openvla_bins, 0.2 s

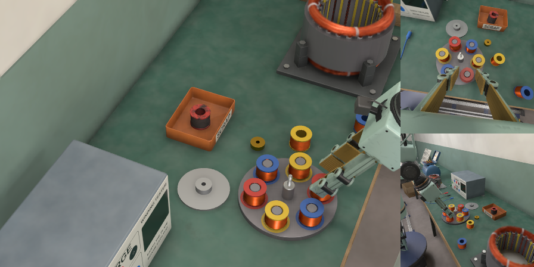R 249 80 1265, -43 46 78, 40 -68 62, 55. Camera 1066, -1 -68 -74

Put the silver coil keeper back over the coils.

111 115 115 128 127 126 84
